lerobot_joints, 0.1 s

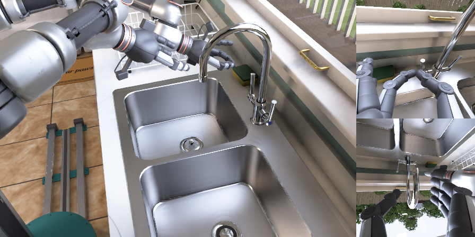R joints -49 139 65 109 -103 50 149, 627 -140 1227, 74 24 -63, -31 95 0, 65, tips 0 -42 145, 23 40 146, 0 40 147, -23 40 146. L joints 96 13 -101 65 -136 40 -24, 837 3 1088, 86 -24 -45, -26 -96 0, 0, tips 0 9 144, 23 -91 139, 0 -5 146, -23 -90 139. Torso joints 730. Camera 488 -834 1660, 14 73 -67, 97 -24 -6
{"right_j1.pos": -49.4, "right_j2.pos": 138.6, "right_j3.pos": 65.0, "right_j4.pos": 108.8, "right_j5.pos": -103.0, "right_j6.pos": 50.4, "right_j7.pos": 148.8, "right_grip.pos": 51, "right_thumb_x.pos": 0.0, "right_thumb_y.pos": -41.9, "right_thumb_z.pos": 144.6, "right_index_x.pos": 23.0, "right_index_y.pos": 40.0, "right_index_z.pos": 146.3, "right_middle_x.pos": 0.0, "right_middle_y.pos": 40.4, "right_middle_z.pos": 146.9, "right_ring_x.pos": -23.0, "right_ring_y.pos": 40.4, "right_ring_z.pos": 146.3, "left_j1.pos": 95.5, "left_j2.pos": 12.7, "left_j3.pos": -100.9, "left_j4.pos": 65.1, "left_j5.pos": -136.2, "left_j6.pos": 39.8, "left_j7.pos": -23.8, "left_grip.pos": 0, "left_thumb_x.pos": 0.0, "left_thumb_y.pos": 9.3, "left_thumb_z.pos": 143.9, "left_index_x.pos": 23.0, "left_index_y.pos": -90.5, "left_index_z.pos": 138.5, "left_middle_x.pos": 0.0, "left_middle_y.pos": -5.1, "left_middle_z.pos": 146.0, "left_ring_x.pos": -23.0, "left_ring_y.pos": -90.4, "left_ring_z.pos": 138.5, "t1.pos": 730.2}

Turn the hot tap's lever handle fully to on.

{"right_j1.pos": -49.4, "right_j2.pos": 138.5, "right_j3.pos": 65.0, "right_j4.pos": 108.7, "right_j5.pos": -103.0, "right_j6.pos": 50.4, "right_j7.pos": 148.7, "right_grip.pos": 52, "right_thumb_x.pos": 0.0, "right_thumb_y.pos": -42.3, "right_thumb_z.pos": 144.6, "right_index_x.pos": 23.0, "right_index_y.pos": 40.4, "right_index_z.pos": 146.3, "right_middle_x.pos": 0.0, "right_middle_y.pos": 40.7, "right_middle_z.pos": 147.0, "right_ring_x.pos": -23.0, "right_ring_y.pos": 40.8, "right_ring_z.pos": 146.4, "left_j1.pos": 95.3, "left_j2.pos": 11.7, "left_j3.pos": -100.9, "left_j4.pos": 62.9, "left_j5.pos": -135.4, "left_j6.pos": 39.0, "left_j7.pos": -25.0, "left_grip.pos": 0, "left_thumb_x.pos": 0.0, "left_thumb_y.pos": 7.3, "left_thumb_z.pos": 143.2, "left_index_x.pos": 23.0, "left_index_y.pos": -90.4, "left_index_z.pos": 138.6, "left_middle_x.pos": 0.0, "left_middle_y.pos": -1.3, "left_middle_z.pos": 144.4, "left_ring_x.pos": -23.0, "left_ring_y.pos": -90.3, "left_ring_z.pos": 138.6, "t1.pos": 730.2}
